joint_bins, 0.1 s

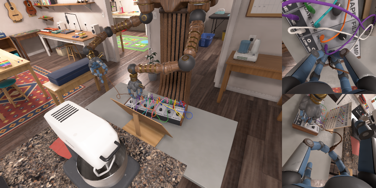R joints 75 74 -97 96 124 -55 21, 693 -302 301, 23 78 -58, 96 -28 0, 3, tips 0 -12 161, 115 0 177, 0 11 161, -115 0 177. L joints 19 65 -102 95 63 -81 -63, 577 -65 79, 0 0 -100, 81 58 0, 2, tips 0 8 176, 8 -1 177, 4 -13 177, -12 6 177. Torso joints 426. Base. Camera 1362 641 879, -62 -51 -59, -58 81 -9

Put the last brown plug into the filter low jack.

128 128 128 128 128 128 128 0 128 128 128 128 128 128 128 128 128 128 128 128 128 128 128 128 128 128 128 8 128 137 133 141 127 135 128 115 134 115 128 134 128 128 128 128
